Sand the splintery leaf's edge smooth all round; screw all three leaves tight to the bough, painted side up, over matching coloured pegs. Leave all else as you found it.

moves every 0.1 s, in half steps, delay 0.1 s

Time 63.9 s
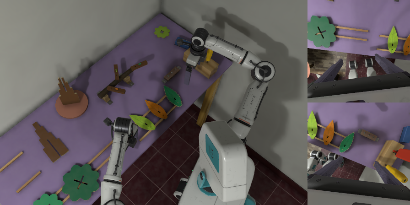C561 R556818470500600500545500590128e621762435 L480825367500600500544500590128e474769293

hold
R500496500 L500496500
R500488500e500488500 L500488500e500488500
R500476500e500474500 L500476500e500474500
R500466500e500464500 L500466500e500464500
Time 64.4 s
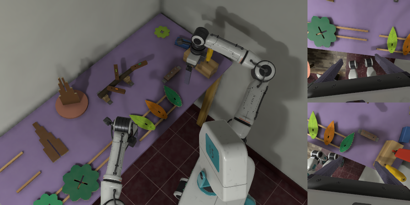C561 R556816470500600500545500590128e621761435 L480823367500600500544500590128e475768293

R500456500e500460500 L500458500e500460500
R500448500e499454498 L500448500e501456502
R500450500e499454498 L500450500e501456502
R500458500e500458500 L500456500e500458500
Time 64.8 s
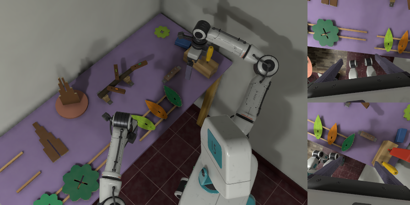C561 R556805470500600500545500590128e621752434 L480812367500600500544500590128e475759293

R500462500e500460500 L500460500e500458500
R500462500e500460500 L500462500e500458500
R500458500e500460500 L500460500e500460500
R500458500e500460500 L500458500e500460500
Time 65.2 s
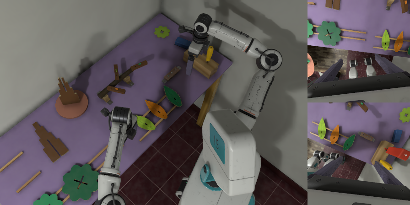C561 R556796470500600500545500590128e621743434 L480803367500600500544500590128e475750293

R500460500e500460500 L500460500e500460500
R500462500e500460500 L500462500e500460500
R500462500e500460500 L500462500e500460500
R500460500e500460500 L500460500e500460500
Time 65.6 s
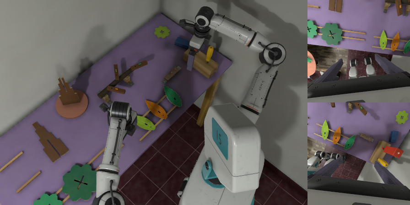C561 R556787470500600500545500590128e621734434 L480794367500600500544500590128e475741293

R500462500e500462500 L500460500e500460500
R500462500e500462500 L500462500e500462500
R500464500e500462500 L500464500e500462500
R500466500e501464502 L500468500e497464500
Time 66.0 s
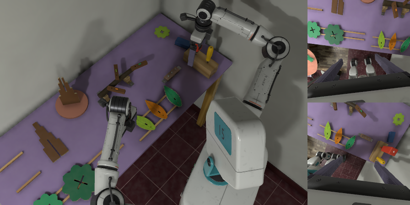C561 R556778470500600500545500590128e621725434 L480785367500600500544500590128e475732293

R500476500e502468503 L500476500e496468498
R500488500e501482502 L500486500e497480500
hold
hold
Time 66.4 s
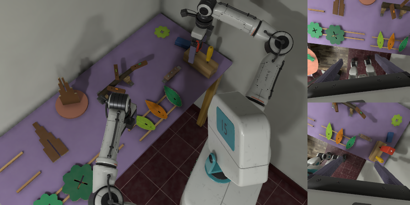C561 R556774470500600500545500590128e621718435 L480781367500600500544500590128e474725293

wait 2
R500498500
hold
L498502504501500502500
L493504510505502504500
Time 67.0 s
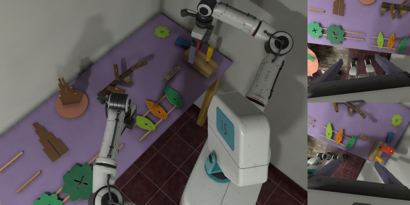C561 R556774470500600500545500590128e621718435 L480781367500600500544500590128e474725293

L488508517509506506500
L481510524512508509500
L476510531514508512500
L473510538518510514500
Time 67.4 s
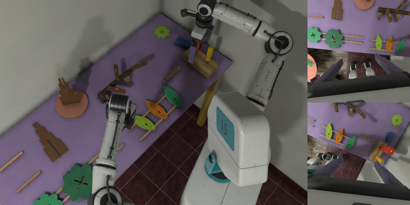C561 R556774470500600500545500590128e621718435 L477782371496600506548497588128e474726293

L468508544523514518500
L464506552526518521500e493504488
L463502558526524525500e493504488
L461494562529528528500e492508486
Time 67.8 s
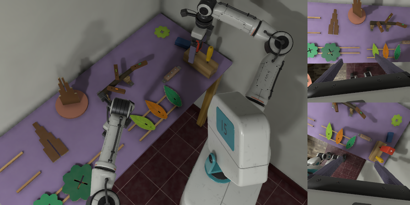C561 R556774470500600500545500590128e621718435 L470784381484596523558490581128e472728291

L462484569531532532500
L464474572533536538500
L472462573534542545500
L484452572534548549500
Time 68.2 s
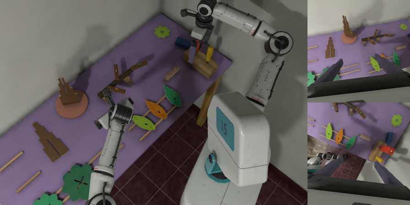C561 R556774470500600500545500590128e621718435 L462781396471582550578490562128e470731288

L498442567532552553500e489512476
L517436560532554559500e490510477
L540434553531558562500e489514476
L564438542531562564500e489518476
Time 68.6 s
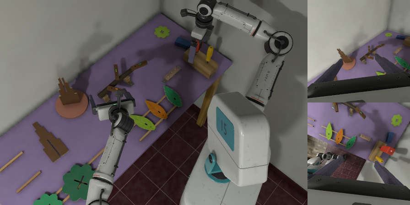C561 R556774470500600500545500590128e621718435 L461769411469553579595516526128e468733283

L588442527530566567500e488520474
L612452509530568570500e489520476
L629464489529570576500
L640472467530572580500
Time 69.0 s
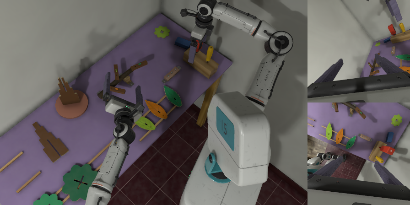C561 R556774470500600500545500590128e621718435 L480756417495522597578562490128e466737278

L640476447535572586500
L633482431539570596500
L620488417545568604500
L603500408552566609500
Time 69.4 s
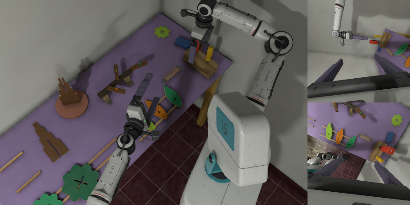C561 R556774470500600500545500590128e621718435 L511752406539509592511598485128e464739272

L580520403554564612500e498508471
L554540402552562613500
L528560404548562611500
L500574410544562609500
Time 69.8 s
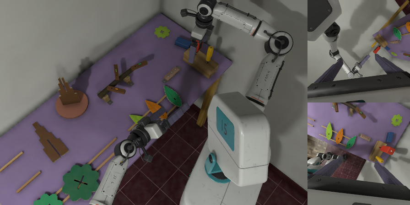C561 R556774470500600500545500590128e621718435 L529756384566525571436569535128e464740264

L472580416539560606500e501506472
L445580424531558602500e501506472
L423576430523556598500e504500475
L408566437515552594500e504498475
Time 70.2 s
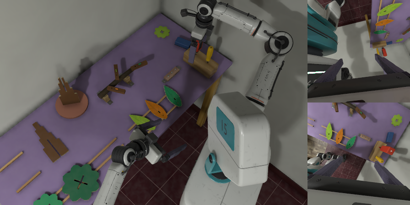C561 R556774470500600500545500590128e621718435 L524774365560560553437494578128e465740257

L394554442509548588500e504498479
L385540446502544583500e504496479
L383524450498538577500e506496481
L384508452494532572500e506498481
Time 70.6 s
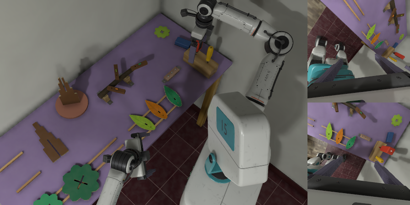C561 R556774470500600500545500590128e621718435 L502787351526587542488460591128e466741251

L390496453489528566500e505498486
L396486455486522558500e505494486
L406480458486518551500e504496489
L420476460485514544500e504496489
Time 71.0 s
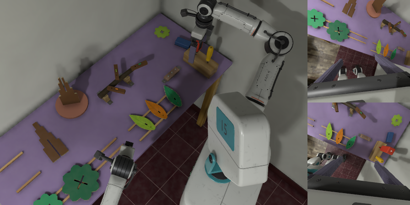C561 R556774470500600500545500590128e621718435 L477787340488593534528471591128e467741247

L432476463486510538500e503500490
L444476469488508531500e502502493
L455480474488504524500e501500494
L466484478492502519500e502498496
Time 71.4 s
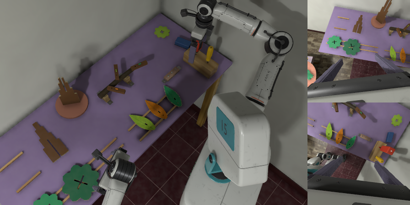C561 R556774470500600500545500590128e621718435 L462782332464590526542490590128e468741244

L479488486494502512500
L490494493496502505500
L496498498500500503500
hold
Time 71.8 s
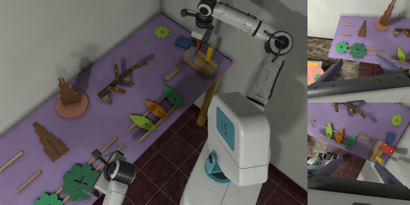C561 R556774470500600500545500590128e621718435 L456780329456587523544499590128e468740243

hold
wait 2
R498500501501498502500
R497498502501496504500
R495498504502496506500
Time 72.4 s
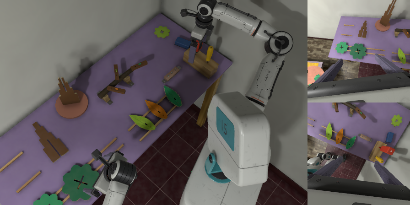C561 R556774470500600500544500590128e622718435 L456780329455587523544499590128e468740243

R494498505503496508500
R494498505504494509500e512504496
R492496506503492510500e514504495
R488494507504490512500e516510498
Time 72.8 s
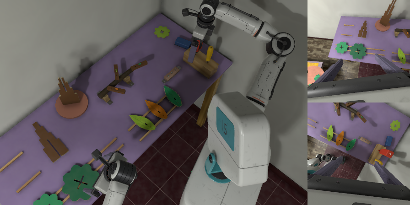C561 R555773471493600503540500592128e625720434 L456780329455587523544499590128e468740243

R486494508506488515500e519514498
R483494508508486517500e520516497
R480490507509486518500e520518500
R479488508510484517500e520520500
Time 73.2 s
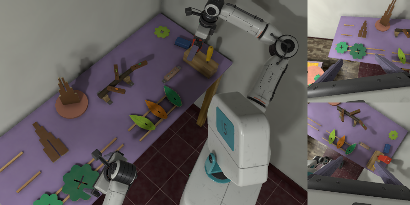C561 R552772472482598506532500595128e628723434 L456780329455587523544499590128e468741243

R476486508512482519500e520522500
R472484506512482523500e523526500
R469478506515480524500e523528500
R465476504517478522500e518530501
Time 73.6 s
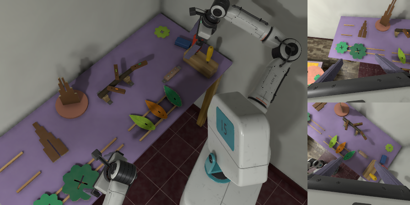C561 R546769474466594511519496598128e633728434 L456780329455587523544499590128e468740243

R461472502518478524500e517532502
R457466500520476527500e517532502
R456458495522474529500e514536505
R453452490524474529500e510538507
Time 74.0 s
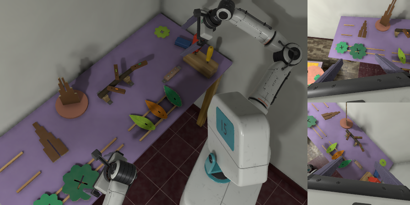C561 R538762475447583516503484599128e637735434 L456780329455587523544499590128e468740243

R450448487527474530500e508538507
R450440483530474530500e503534508
R449432476533472530500e498538511
R447422470537472532500e492536513
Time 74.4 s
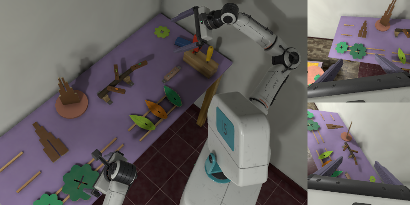C561 R527751472426565518490463592128e638743436 L456780329455587523544499590128e468741243

R432430463550464530500e477538522
R408468464569456516500
R390512470580456503500
R386534471583458500500
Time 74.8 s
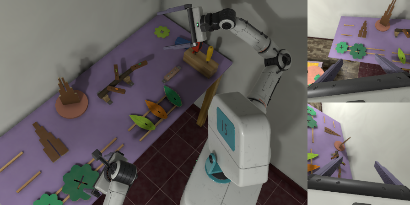C561 R511738464411543516476427564128e632752442 L456779328455586523544499590128e468740243

R390532460585458504500
R397526452586462505500e416560525
R401522444586464511500e415570516
R407518440584468515500e416576505
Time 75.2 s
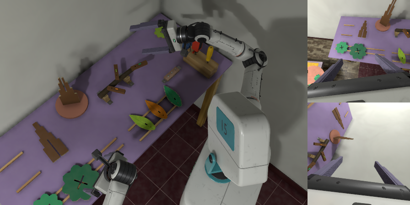C561 R487744455406532511467406497128e612764450 L456780329455586523544499590128e468740243

R420514453580478520500e432572496
R441522492565494524500e470556490
R466538525547506522500e514526492
R486550528537506520500e539502496
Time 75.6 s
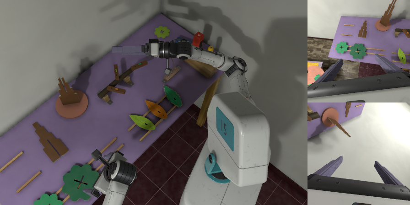C561 R469748447401513509484422440128e598779450 L456780328455587523544499590128e468740243

R498542511532496519500e546486498
R510508500526488521500e546466501
R524462499517482522500e547446502
R530430480522474523500
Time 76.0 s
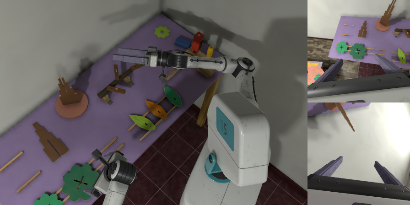C561 R468756450400495508497437422128e608776449 L456780329455587523544499590128e468741243

R520426437551468524500
R506442395578468527500e486486505
R501464372588468527500e472506506
R506490368588468524500e465500506
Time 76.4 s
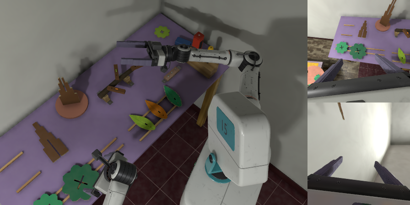C561 R472741437404479480525472407128e611768450 L456780329455587523544499590128e468740243

R512512376590468523500e468492507
R515534386588468521500e465490506
R516552401586468518500e469488506
R517566420584468515500e466482505
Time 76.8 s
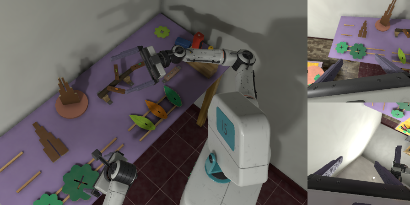C561 R474744409417489446546541421128e603767452 L456780329455587523544499590128e468741243

R518576441582470513500
R516582461581472512500
R514584482579476508500e474478502
R514584502576478505500e477472502
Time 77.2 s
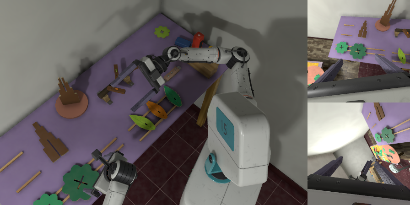C561 R478760395431522431552581474128e596764453 L456780329455587523544499590128e468741243

R513578518574478502500e477474500
R509572536570480500500e477476500
R506562548567484500500e479472498
R506552558563486498500e483470498
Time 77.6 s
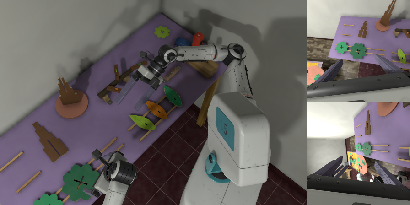C561 R480777399441557443549581531128e591758453 L456780329455586523544499590128e468740243

R506540565560488497500
R506528571556490495500
R506518571554492495500
R507510570549494496500e490476497
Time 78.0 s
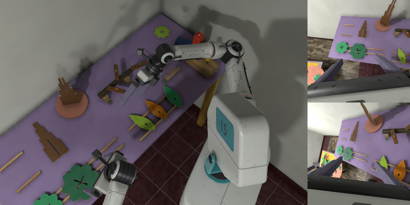C561 R482787413447579470545556569128e588753452 L456780329455587523544499590128e468741243

R506504568544496495500e495470496
R505498564540498493500e492474496
R506494558535500494500
R506488551532500496500
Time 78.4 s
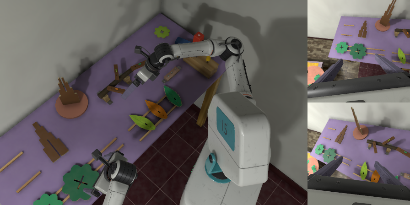C561 R483788428451587497544527586128e586747451 L456780329455587523544499590128e468740243

R506486545528500497500
R506488538522500496500
R504490532518500497500
R502492523513500498500
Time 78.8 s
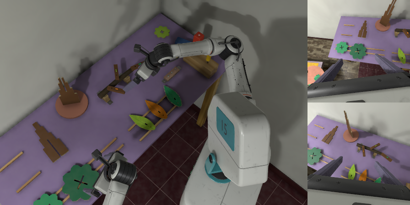C561 R485785439454587516544507589128e585745451 L456780329455587523544499590128e468740243

R502494513509500498500
R502496509
hold
hold
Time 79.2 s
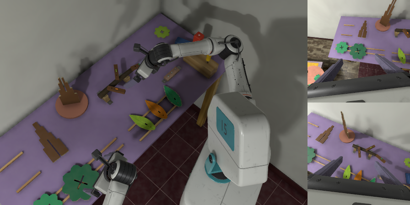C561 R485784442455587522544500590128e584744451 L456780329455587523544499590128e468740243

R519526506495506496460
R541554514490512490460
R554572522486514488460e538522507
R562582526484516485500e542524506
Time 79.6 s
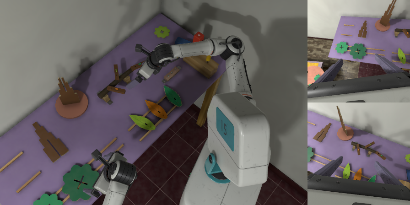C561 R490790444459589521548502588128e587746451 L456780329455587523544499590128e468740243

R569588526484518482460e541526504
R569588526485520484480e537526502
R568586527485520484500e536524501
R568586527487520482500e527522500
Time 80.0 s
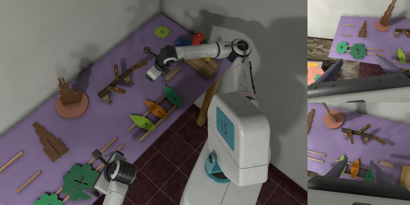C561 R504809450472595514560506580088e596752452 L456780329455587523544499590128e468740243

R568586527487520482500e529520498
R569586526487520482500
R569586526488520481500
R566584525490518480500
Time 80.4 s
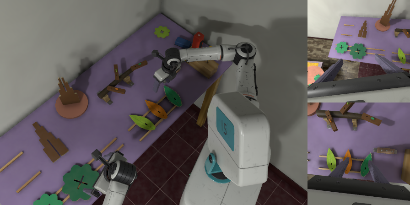C561 R519828456487599507572505569076e603757452 L456780329455587523544499590128e468740243

R554568522492516483500
R539548516494512489500
R520526507498506494500
R507508502
